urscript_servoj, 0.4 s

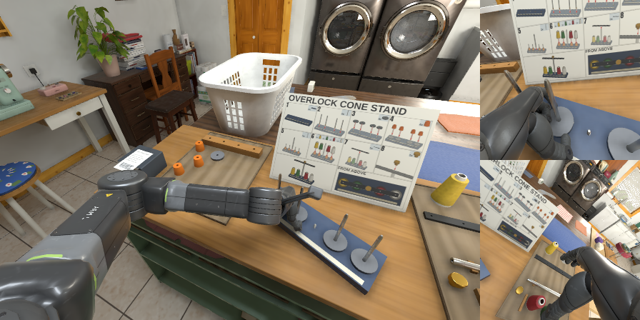R joints 109 66 -69 110 -99 92 -138, 469 -315 1115, 0 0 -100, 100 0 0, 96, tips 15 -12 123, 21 106 124, 4 106 125, -13 107 122, -28 104 102. L joints 69 38 -82 114 26 -72 111, 513 58 827, 16 -44 -88, -94 -34 0, 35, tips 16 -13 110, 15 -81 111, 6 -44 65, -10 -42 58, -22 -40 53. Torso joints 239. Base. Head 25 35. Camera 118 37 1337, 69 35 -63, 43 -90 -4
servoj([1.9074, 1.1583, -1.2100, 1.9188, -1.7228, 1.6131, -2.4123]) # right
rq_move(0) # right
set_thumb([0.015, -0.012, 0.123]) # right
set_index([0.021, 0.106, 0.124]) # right
set_middle([0.004, 0.106, 0.125]) # right
set_ring([-0.013, 0.107, 0.122]) # right
set_little([-0.028, 0.104, 0.102]) # right
servoj([1.2041, 0.6590, -1.4330, 1.9904, 0.4576, -1.2487, 1.9369]) # left
rq_move(162) # left
set_thumb([0.016, -0.013, 0.110]) # left
set_index([0.015, -0.081, 0.111]) # left
set_middle([0.006, -0.044, 0.065]) # left
set_ring([-0.010, -0.042, 0.058]) # left
set_little([-0.022, -0.040, 0.053]) # left
set_torso([0.239])
set_base([0.000, 0.000, 0.0000])
set_head([0.4417, 0.6036])

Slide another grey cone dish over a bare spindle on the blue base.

servoj([1.9063, 1.1586, -1.2104, 1.9193, -1.7233, 1.6121, -2.4121]) # right
servoj([1.3238, 0.6682, -1.3822, 2.0500, 0.6036, -1.3413, 1.9081]) # left
rq_move(155) # left
set_thumb([0.016, -0.011, 0.114]) # left
set_index([0.015, -0.083, 0.115]) # left
set_middle([0.006, -0.044, 0.068]) # left
set_ring([-0.010, -0.042, 0.060]) # left
set_little([-0.022, -0.040, 0.055]) # left
